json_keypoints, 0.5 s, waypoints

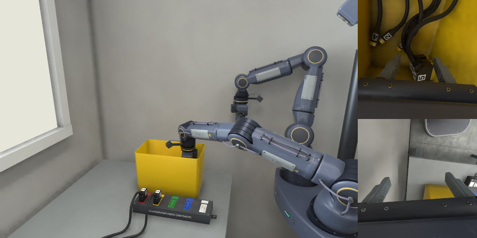R 290 -339 275, 0 0 -100, 0 100 0, 110. L 543 -250 90, 1 -24 -97, -7 -97 23, 66. Camera 528 878 673, 5 -96 -28, -100 -5 -1
{"right": {"points": [290.2, -339.5, 394.8, 290.1, -404.3, 274.6, 289.9, -274.3, 274.9]}, "left": {"points": [541.2, -221.6, 206.7, 540.0, -291.6, 100.2, 545.6, -208.0, 80.0]}}

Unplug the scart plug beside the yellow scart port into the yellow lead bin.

{"right": {"points": [290.1, -339.4, 394.8, 290.1, -404.3, 274.7, 289.9, -274.3, 274.9]}, "left": {"points": [543.4, -222.3, 247.0, 544.7, -292.2, 140.4, 547.3, -208.5, 120.3]}}
